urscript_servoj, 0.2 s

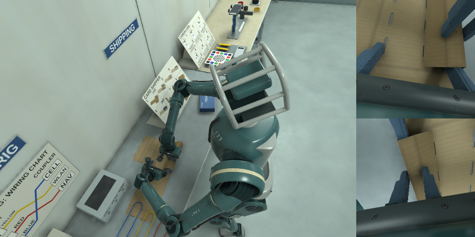R joints 74 22 -102 104 70 -77 8, 378 -40 44, 3 -1 -100, 98 -21 3, 24. L joints 45 24 -66 73 -79 62 101, 446 -5 17, -19 -75 -63, -97 25 0, 110. Torso joints 434. Base. Camera 107 542 1168, 20 -60 -77, -98 -16 -12
servoj([1.2941, 0.3868, -1.7717, 1.8133, 1.2154, -1.3489, 0.1383]) # right
rq_move(199) # right
servoj([0.7859, 0.4212, -1.1444, 1.2666, -1.3755, 1.0855, 1.7594]) # left
rq_move(1) # left
set_torso([0.434])
set_base([0.000, 0.000, 0.0000])

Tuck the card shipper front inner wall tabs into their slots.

servoj([1.2464, 0.3690, -1.7950, 1.7520, 1.1958, -1.3091, 0.1102]) # right
rq_move(204) # right
servoj([0.7922, 0.4114, -1.1668, 1.2472, -1.4086, 1.0814, 1.7716]) # left
rq_move(0) # left
set_torso([0.433])
set_base([0.000, 0.000, -0.0001])
